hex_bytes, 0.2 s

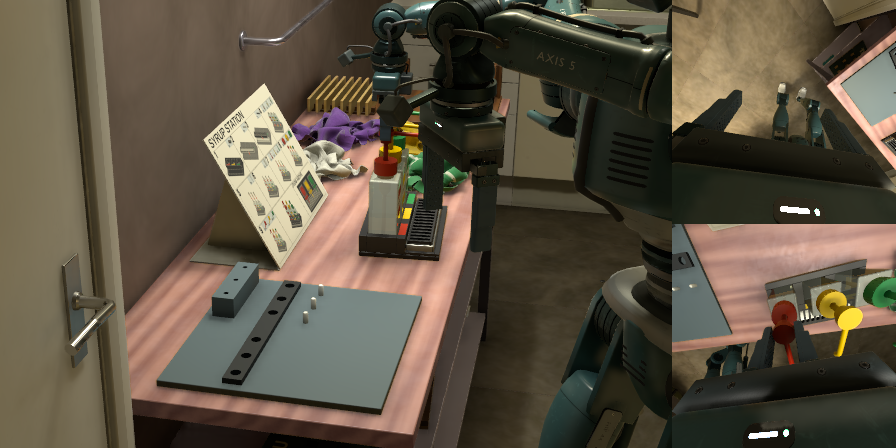R 97 640 1981, -1 100 0, 15 0 99, 28. L 129 445 1077, 0 100 0, -33 0 95, 110. Base. Camera 884, 0 39 92, 100 0 0

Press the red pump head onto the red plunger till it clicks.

8017F78387FD7E27FFD4F800800800800800800000800800800
